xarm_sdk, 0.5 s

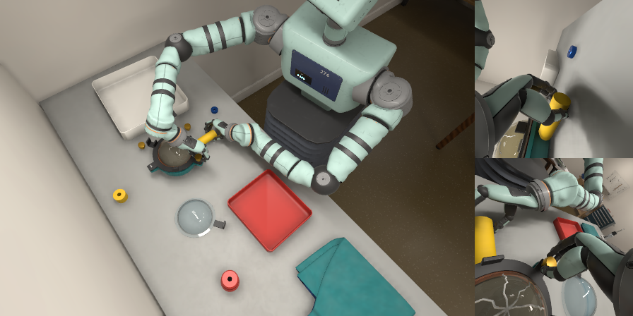R 526 -150 88, 0 0 -100, -46 89 0, 18, tips 15 24 104, 19 54 105, 3 55 105. L 405 -214 21, 36 -38 -85, 17 92 -34, 25, tips 15 -19 104, 20 -56 105, 6 -57 105. Base. Camera 810 274 979, -36 -32 -88, -67 74 1
right.set_servo_cartesian([525.6, -150.2, 88.3, 179.9, 0.3, -152.7])
right.set_gripper_position(189)
right.move_thumb(14.6, 23.7, 104.3)
right.move_index(18.6, 53.8, 105.5)
right.move_middle(3.2, 54.7, 105.0)
left.set_servo_cartesian([405.2, -214.4, 20.7, -158.1, 23.6, 178.7])
left.set_gripper_position(267)
left.move_thumb(15.0, -18.7, 104.3)
left.move_index(19.6, -56.2, 105.3)
left.move_middle(6.5, -57.0, 105.1)
base.move(0.0, 0.0, 0.0)

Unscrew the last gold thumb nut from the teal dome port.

right.set_servo_cartesian([525.4, -149.8, 88.8, 180.3, 0.0, -187.6])
right.set_gripper_position(231)
right.move_thumb(14.2, 21.5, 104.5)
right.move_index(18.5, 56.7, 105.5)
right.move_middle(3.3, 57.4, 105.5)
left.set_servo_cartesian([405.3, -214.5, 20.9, -157.9, 23.5, 178.7])
left.set_gripper_position(111)
left.move_thumb(22.9, -71.7, 66.3)
left.move_index(15.2, -21.3, 84.3)
left.move_middle(4.0, -34.3, 93.3)
base.move(0.1, 0.0, 0.0)
